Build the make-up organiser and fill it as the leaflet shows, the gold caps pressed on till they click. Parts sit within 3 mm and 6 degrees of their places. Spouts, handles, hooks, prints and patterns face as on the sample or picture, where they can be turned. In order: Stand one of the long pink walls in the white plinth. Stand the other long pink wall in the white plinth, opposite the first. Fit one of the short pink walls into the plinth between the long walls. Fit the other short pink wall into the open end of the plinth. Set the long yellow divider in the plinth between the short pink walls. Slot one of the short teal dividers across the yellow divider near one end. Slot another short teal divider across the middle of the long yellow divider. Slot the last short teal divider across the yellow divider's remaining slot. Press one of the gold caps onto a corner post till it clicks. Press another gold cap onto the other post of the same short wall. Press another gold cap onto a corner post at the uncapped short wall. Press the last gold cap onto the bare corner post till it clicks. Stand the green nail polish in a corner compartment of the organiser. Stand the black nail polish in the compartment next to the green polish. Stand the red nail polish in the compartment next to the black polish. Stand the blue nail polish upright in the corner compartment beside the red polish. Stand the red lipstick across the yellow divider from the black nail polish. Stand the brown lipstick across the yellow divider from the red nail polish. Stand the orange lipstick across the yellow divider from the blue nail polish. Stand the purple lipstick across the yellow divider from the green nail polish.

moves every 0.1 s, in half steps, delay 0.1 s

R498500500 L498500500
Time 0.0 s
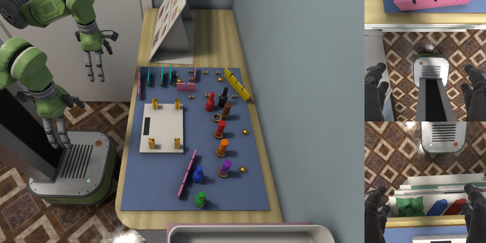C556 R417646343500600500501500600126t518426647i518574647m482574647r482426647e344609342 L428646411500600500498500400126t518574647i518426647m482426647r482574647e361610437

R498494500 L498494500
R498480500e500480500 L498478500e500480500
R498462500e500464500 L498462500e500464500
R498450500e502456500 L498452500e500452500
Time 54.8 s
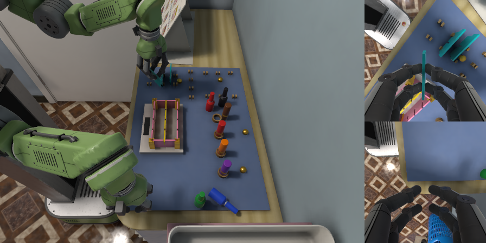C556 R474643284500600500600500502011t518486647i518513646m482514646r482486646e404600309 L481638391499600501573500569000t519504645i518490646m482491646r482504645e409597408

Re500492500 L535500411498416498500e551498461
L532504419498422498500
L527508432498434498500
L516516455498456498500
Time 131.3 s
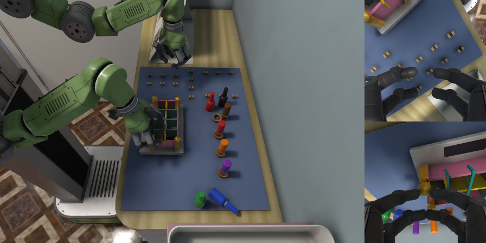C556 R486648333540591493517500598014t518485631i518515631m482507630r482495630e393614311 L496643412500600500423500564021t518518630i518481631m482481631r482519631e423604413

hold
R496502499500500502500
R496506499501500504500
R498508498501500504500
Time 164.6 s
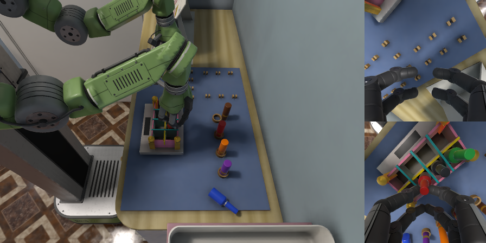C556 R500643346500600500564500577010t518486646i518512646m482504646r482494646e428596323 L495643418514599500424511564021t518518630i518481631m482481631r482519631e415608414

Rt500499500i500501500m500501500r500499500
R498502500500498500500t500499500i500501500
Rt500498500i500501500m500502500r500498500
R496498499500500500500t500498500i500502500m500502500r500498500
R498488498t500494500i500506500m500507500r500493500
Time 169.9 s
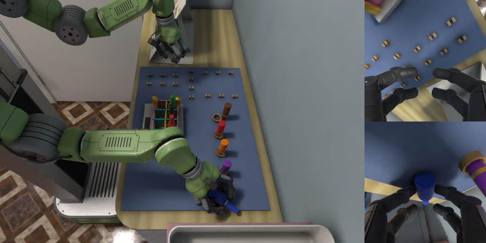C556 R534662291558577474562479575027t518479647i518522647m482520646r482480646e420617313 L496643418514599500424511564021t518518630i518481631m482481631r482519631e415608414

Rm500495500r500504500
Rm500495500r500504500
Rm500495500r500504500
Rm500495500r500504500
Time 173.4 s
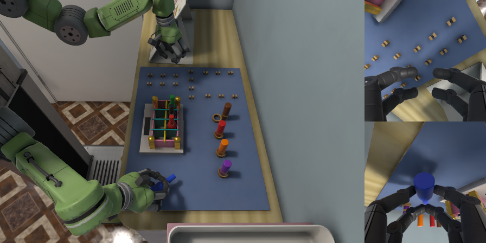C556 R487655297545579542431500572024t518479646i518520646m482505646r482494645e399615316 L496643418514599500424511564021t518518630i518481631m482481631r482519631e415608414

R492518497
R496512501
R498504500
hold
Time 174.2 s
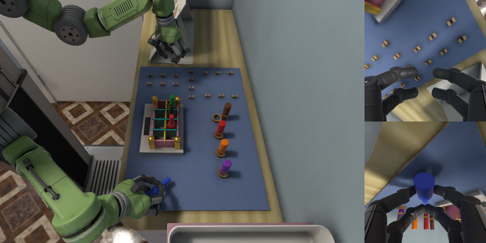C556 R486659296544578545428500570024t518479646i518520646m482505646r482494645e399616316 L496643418514599500424511564021t518518630i518481631m482481631r482519631e415608414

R498516500
R498512500
R496508501
hold
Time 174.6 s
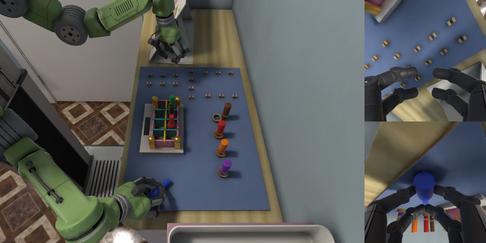C556 R486662296544578545428500570024t518479646i518520646m482505646r482494645e399617316 L496643418514599500424511564021t518518630i518481631m482481631r482519631e415608414

hold
Rt500506499i500492498m500492497r500507497
R498500500500502500500t501500500i500500501m500499500r500501500
R498500500500500500500t500499500i500501500m500501500r500499500
Rt500499500i500502500m500502500r500499500
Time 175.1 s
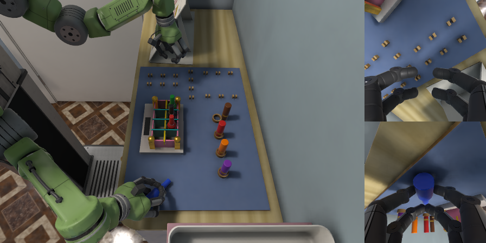C556 R486662296544578545429500570026t518478647i518520646m482505646r482493646e399617316 L496643418514599500424511564021t518518630i518481631m482481631r482519631e415608414

Rt500498499i500502499m500502499r500498499
Rt500497500i500502500m500502500r500498500
Rt500492500i500508500m500513500r500487500
Rt500494501m500518501r500483501
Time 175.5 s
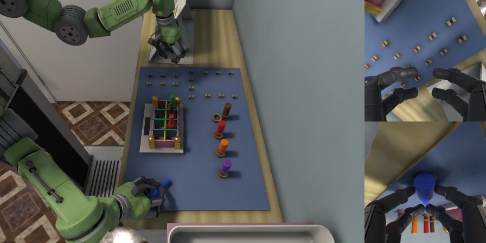C556 R486663296544578545428500570032t518475646i518523646m482508646r482490646e399617316 L496643418514599500424511564021t518518630i518481631m482481631r482519631e415608414

Rt500497500m500516500
Rt500502500i500501500m500510500r500491500
R498498500i500498500r500496500
R498486500
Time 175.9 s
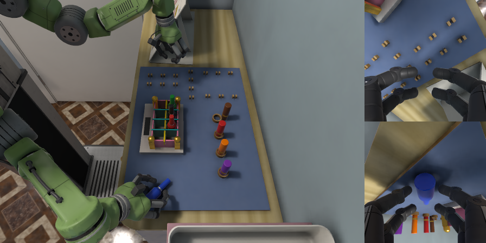C556 R486663296544578545428500570043t518471646i518530646m482525646r482475646e399617316 L496643418514599500424511564021t518518630i518481631m482481631r482519631e415608414

R498472500
R498454500500504502500
R500444502501510508500
R501460504505522520500
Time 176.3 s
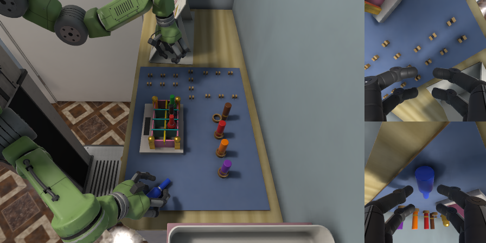C556 R486657296544578545429499571039t518473646i518528646m482527646r482473646e399616316 L496643418514599500424511564021t518518630i518481631m482481631r482519631e415608414

R503480506506534529500
R505494507507546537500
R505496507505554542500
R505498507502562544500
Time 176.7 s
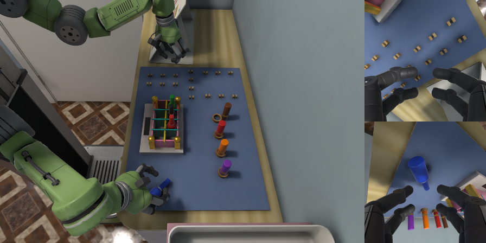C556 R487652297538584538449485585039t518473646i518528646m482527646r482473646e400612315 L496643418514599500424511564021t518518630i518481631m482481631r482519631e415608414

R505498507500568546500
R505496507498574545500
R505496509491576541500
R507498509487576538500
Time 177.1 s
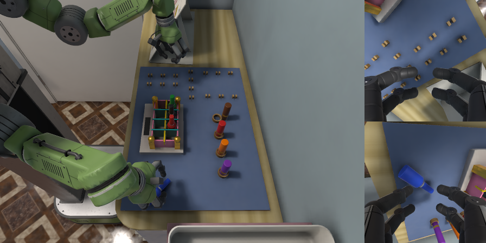C556 R488652298521596521509477597039t518473646i518528646m482527646r482473646e405606313 L496643418514599500424511564021t518518630i518481631m482481631r482519631e415608414

R507498509483574537500
R507498509478574533500
R507498509474574530500
R505500509469574524500
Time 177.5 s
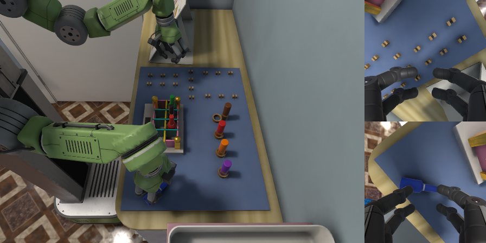C556 R489652299501600500562499579039t518473646i518527646m482527646r482473646e415599312 L496643418514599500424511564021t518518630i518481631m482481631r482519631e415608414

R505500507464574521500e556484509 Le500498500
R505500507462576517500e560482512 Le502504500
R507500509457576512500e560474514
R505498509454576506500
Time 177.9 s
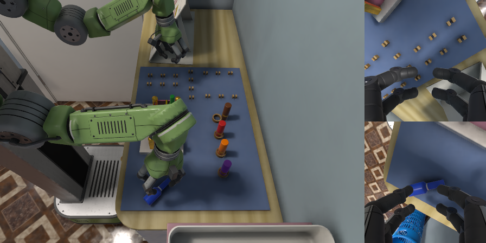C556 R490652300480596479591526532039t518473646i518527646m482527646r482473646e427595314 L496643418514599500424511564021t518518630i518481631m482481631r482519631e415609414

R505500509454574500500
R503502508451570496500
R503500508451566494500e559478518
R503500508450562490500e555488519
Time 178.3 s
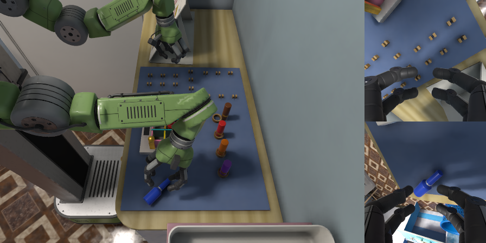C556 R491652301464585461592527473039t518473646i518527646m482527646r482473646e439588318 L496643418514599500424511564021t518518630i518481631m482481631r482519631e415608414

R505502507452554490500e551496518
R505506505460542489500
R503510506468532490500
R498516502479520495500
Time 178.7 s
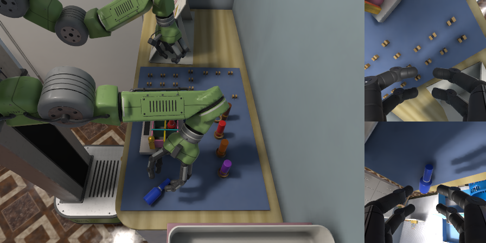C556 R492653303453574451577506437039t518473646i518527646m482527646r482473646e448586322 L496643418514599500424511564021t518518630i518481631m482481631r482519631e415609414

R498518500490510497500
R498512500
hold
hold
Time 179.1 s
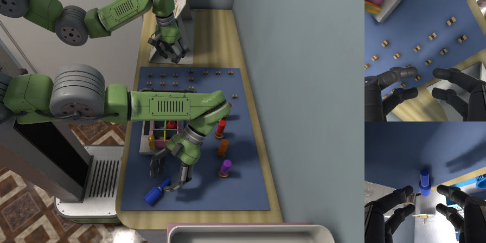C556 R492656303451571449572500431039t518473646i518527646m482527646r482473646e451587323 L496643418514599500424511564021t518518630i518481631m482481631r482519631e415609414

hold
R498512498t500503500i500498500m500498500r500502500
R498524498500502500500t500505500i500496500m500495500r500505500
R498528500
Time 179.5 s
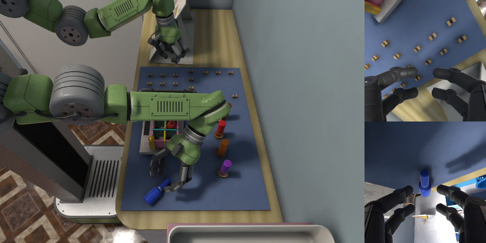C556 R492658303451571449572500431036t518474646i518527646m482526646r482474646e451589322 L496643418514599500424511564021t518518630i518481631m482481631r482519631e415609414

R498526500t500505500i500496500m500495500r500505500
R498518500t500505500i500496500m500495500r500505500
R498508500t500505500i500496500m500495500r500504500
Rt500505500i500496500m500495500r500505500
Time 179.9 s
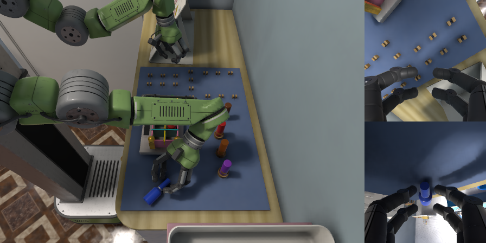C556 R492662303450570449572500430026t518480646i518522646m482521646r482480646e452591323 L496643418514599500424511564021t518518630i518481631m482481631r482519631e415609414

R496500499t500505500i500496500m500495500r500504500
Rt500505500i500496500m500495500r500505500
Rt500505500i500496500m500495500r500505500
Rt500505500i500496500m500495500r500505500
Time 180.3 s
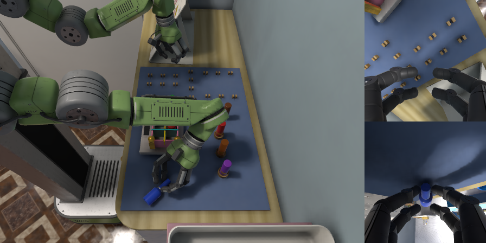C556 R492663303451571449572500430015t518486646i518518646m482515646r482485646e452591323 L496643418514599500424511564021t518518630i518481631m482481631r482519631e415609414

Rt500499500i500501500m500495500r500505500
Rt500499500m500495500r500505500
Rm500495500r500505500
Rm500495500r500505500
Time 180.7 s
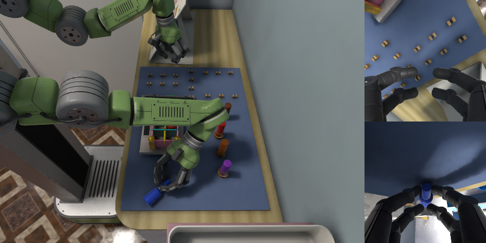C556 R492663303451571449572500430015t518487647i518518647m482508647r482491647e452591323 L496643418514599500424511564021t518518630i518481631m482481631r482519631e415609414

Rt500503499i500496499m500497499r500503499
Rt500508497i500489497m500491496r500509496
Rt500503500i500499501m500497500r500503500
Rt500504498i500496498m500493497r500507497
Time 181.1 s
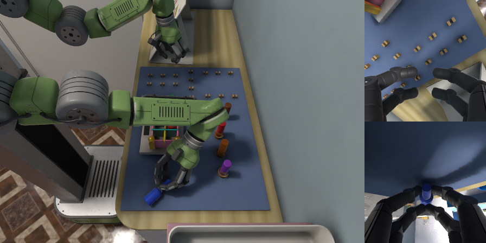C556 R492663303451571449572500430012t518489647i518517647m482506647r482493647e452591323 L496643418514599500424511564021t518518630i518481631m482481631r482519631e415609414

Rt500508497i500489496m500487494r500513494
Rt500511495i500483493m500482491r500518491
Rm500483491r500517491
Rm500483491r500517491
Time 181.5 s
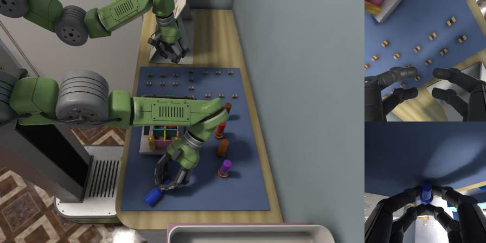C556 R492663303451571449572500430011t518490646i518516646m482505647r482494647e452591323 L496643418514599500424511564021t518518630i518481631m482481631r482519631e415609414

Rt500511495
hold
R498498500
R498490500
R498478500e496496501
R498456500500500498500e490492499
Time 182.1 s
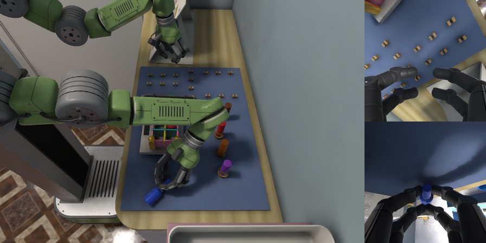C556 R492661303451571449572500430010t518490646i518516646m482505646r482494646e451590322 L496643418514599500424511564021t518518630i518481631m482481631r482519631e415609414

R502434502501500496500e486478498 Le502500500
R510418503509498489500
R519412506518496482500
R525414509530494468500
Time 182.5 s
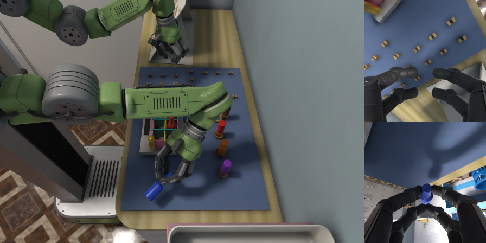C556 R495645304458578454573499432010t518490646i518516646m482505646r482494646e446584321 L496643418514599500424511564021t518518630i518481631m482481631r482519631e415609414

R528422512540494454500e436498476
R522444511549496443500
R513466510552496439500
R504484512555496440500
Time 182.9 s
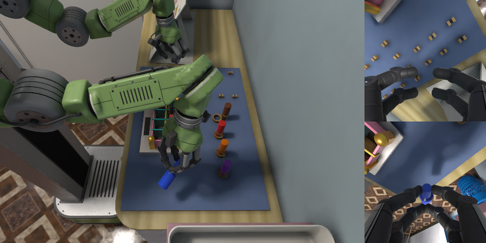C556 R501634307495598483574493433010t518490646i518516646m482505646r482494646e429588315 L496643418514599500424511564021t518518630i518481631m482481631r482519631e415609414

R498496512557496442500
R489500511558496448500
R481500513556496454500
R474500514552494463500
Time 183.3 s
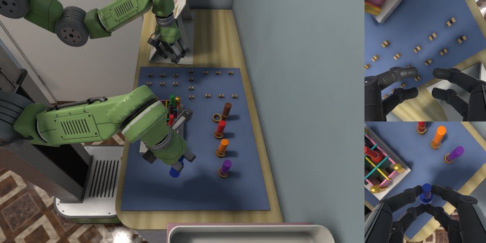C556 R501633311530593521573492432010t518490646i518516646m482505646r482494646e410598312 L495643418514599500424511564021t518518630i518481631m482481631r482519631e415609414

R500500502500500500500
hold
hold
hold
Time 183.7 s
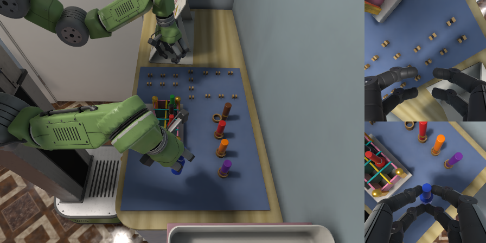C556 R502633311531593522573492432010t518490646i518516646m482505646r482494646e410598312 L496643418514599500424511564021t518518630i518481631m482481631r482519631e415609414

hold
R503502506502500500500
R514508512504498497500
R529514518507498495500
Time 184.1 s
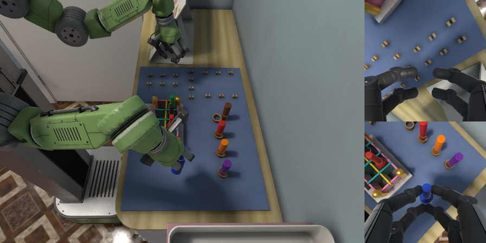C556 R502633312531592523573492432010t518490646i518516646m482505646r482494646e410598312 L495643418514599500424511564021t518518630i518481631m482481631r482519631e415609414

R537522523513498492500
R540530525519498487500
R537538523524498483500
R531542522528496480500
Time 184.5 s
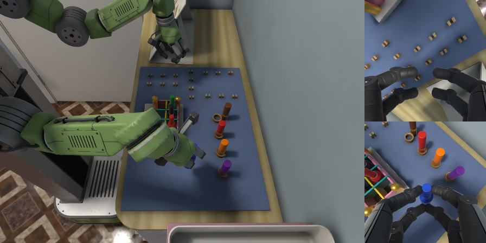C556 R511640318537586535574495433010t518490646i518516646m482505646r482494646e414602311 L496643418514599500424511564021t518518630i518481631m482481631r482519631e415609414

R527540519530496480500
R520532514524496483500
R513524508517498488500
R506512503509498493500
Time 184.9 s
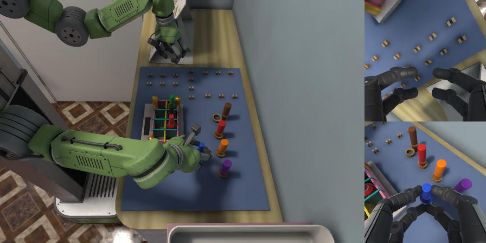C556 R517647321545574550575498434010t518490646i518516646m482505646r482494646e414607311 L495643418514599500424511564021t518518630i518481631m482481631r482519631e415609414

hold
hold
hold
hold
R498506502502500498500
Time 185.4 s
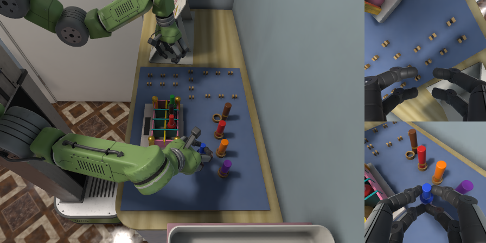C556 R517647321546573551576498435010t518490646i518516646m482505646r482494646e414607310 L495643418514599500424511564021t518518630i518481631m482481631r482519631e415609414

R498514502504500497500
R498518500
R498518500
R498514500
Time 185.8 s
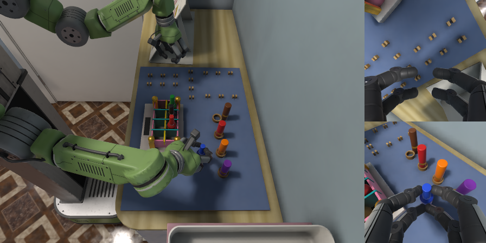C556 R517650322546572552576498435010t518490646i518516646m482505646r482494646e414608310 L495643418514599500424511564021t518518630i518481631m482481631r482519631e415609414

R498508500
Re498516502
Re498514500
hold
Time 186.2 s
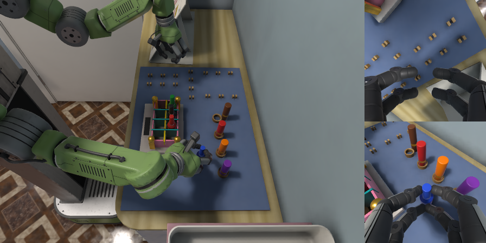C556 R517652322547571552576498435010t518490646i518516646m482505646r482494646e414610310 L495643418514599500424511564021t518518630i518481631m482481631r482519631e415610414

hold
R498500500t500507497i500487495m500487494r500513494
Rt500503499i500496499m500495498r500505498
Rt500499500i500501500m500501500r500499500
Rt500499500i500501500m500501500r500499500
Rt500498500i500502500m500502500r500498500
R498498500t500498500i500502500m500502500r500498500
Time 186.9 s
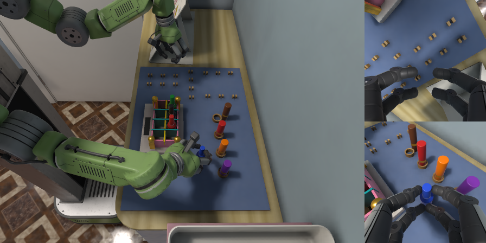C556 R517652321546572552576498435015t518488646i518518646m482507647r482492647e414610310 L495643418514599500424511564021t518518630i518481631m482481631r482519631e415610414

R498488500t500494500i500506500m500507500r500493500
R498474500t500489500i500511500m500515500r500485500
R500454500496498501500t500488500i500512500m500517500r500484500
R500440500490492501500i500507500r500488500
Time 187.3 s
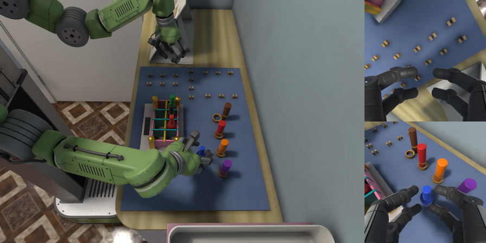C556 R517647321546572552576498435035t518477647i518528647m482520647r482480647e414609310 L496643418514599500424511564021t518518630i518481631m482481631r482519631e415610414

R504452499478482505500i500502500
R508472499467470508500i500498500
R512488498455454510500i500496500
R512494498449444513500
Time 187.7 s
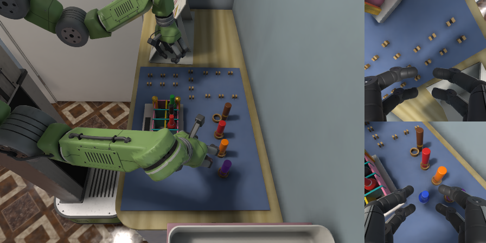C556 R518641321532585542588489455039t518474647i518529647m482526647r482474647e424603309 L495643418514599500424511564021t518518630i518481631m482481631r482519631e415610414

R512496500452438516500
R512496500456436520500
R510496499464442519500
R508496499472452516500
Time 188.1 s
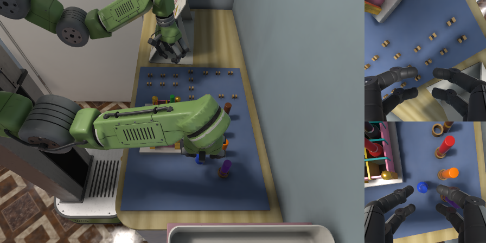C556 R520641320508597524600492496037t518474647i518527646m482526647r482474647e437597311 L496643418514599500424511564021t518518630i518481631m482481631r482519631e415610414

R504498499483470510500
R500500500493486505500
R496502499498494502500
hold
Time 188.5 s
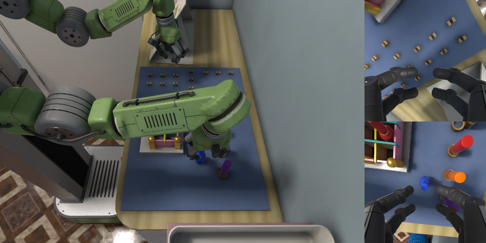C556 R521641320498599514599500516037t518474647i518527646m482526647r482474647e446592313 L496643418514599500424511564021t518518630i518481631m482481631r482519631e415610414

hold
hold
R500512502t500503500i500498500m500496500r500504500
R500526502t500505500i500495500m500494500r500506500
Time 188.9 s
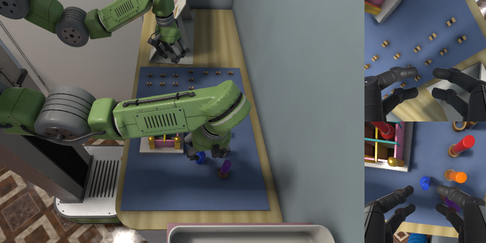C556 R521642320498599514599500516036t518474647i518526646m482526647r482475647e446592313 L495643418514599500424511564021t518518630i518481631m482481631r482519631e415610414

R498532500t500505500m500494500
R498526498t500505500i500495500m500494500r500506500
R496516499t500505500i500495500m500494500r500506500
R498508500t500505500i500495500m500494499r500506499
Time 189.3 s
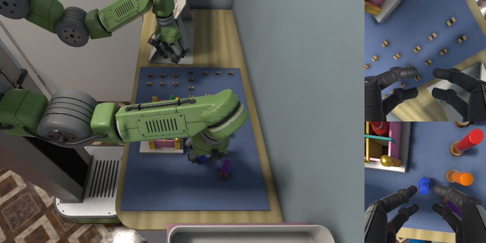C556 R521648320498599514599500516023t518481647i518520646m482518647r482482647e446595313 L496643418514599500424511564021t518518630i518481631m482481631r482519631e415610414

Rt500505500i500495500m500494499r500506499
Rt500505500i500495500m500494500r500506500
Rt500505500i500495500
Rt500505500i500495500m500495500r500504500
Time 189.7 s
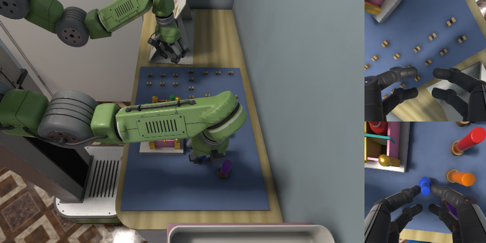C556 R521648320498599514599500516013t518487647i518516647m482512647r482488647e446595313 L495643418514599500424511564021t518518630i518481631m482481631r482519631e415610414

Rt500499500i500500499m500494500r500505500
Rm500494500r500505500
Rt500499499i500500499r500505500
Rt500507498i500493498m500495497r500505497
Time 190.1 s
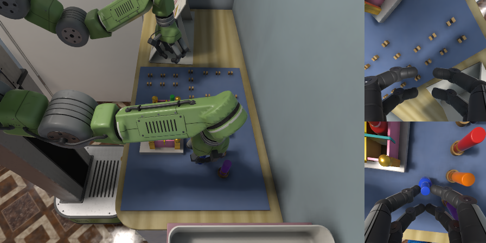C556 R521648320498599514599500516015t518485647i518516646m482507647r482493647e446596313 L495643418514599500424511564021t518518630i518481631m482481631r482519631e415610414

Rt500511496i500486496m500490494r500510494
Rt500514495i500482493m500485491r500515491
Rt500512495
Ri500482493r500514493
R496496501
R496488501
